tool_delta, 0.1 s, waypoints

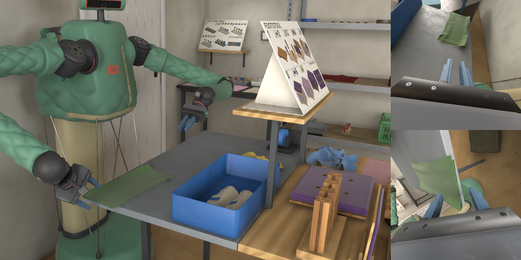R -321 551 1094, 35 72 60, -35 70 -62, 63. L -41 449 1541, -46 53 -71, -86 -5 52, 18. Base. Camera 1385, 1 28 96, 100 -2 0

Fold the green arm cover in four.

R498503508501505505504 L490501494502505500500 B500500500
